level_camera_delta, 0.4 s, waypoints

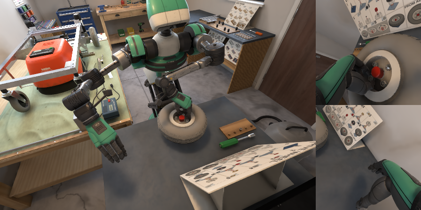R -203 496 305, 0 100 0, 74 0 -68, 95, tips 15 -8 124, 21 102 126, 4 102 125, -12 103 122, -27 100 104. L 97 586 536, 9 99 11, -91 4 41, 8, tips 15 -30 124, 15 -63 126, 6 -43 73, -10 -41 64, -22 -40 58. Base. Camera 690, -5 69 73, 100 7 0

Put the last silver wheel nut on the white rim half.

R500500500500500500501t500499500i500501499m500500500l500501499 L500466500500500500501t500499500i500500500m500500501r500501501l500501501 B500500500
